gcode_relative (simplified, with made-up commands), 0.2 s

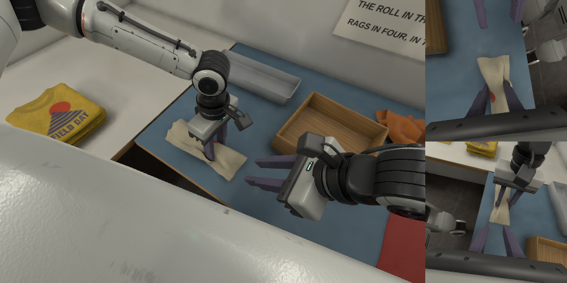R 328 -3 105, 20 55 -81, 97 -22 9, 39. L 391 120 28, -1 -5 -100, -96 28 0, 40. Base. Head 22 58. Camera 134 26 508, 49 20 -85, 37 -93 0

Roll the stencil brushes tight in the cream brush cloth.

T2 G91 G1 X1.0 Y-0.3 Z13.2 A0.0 B0.0 C0.0 S36.9
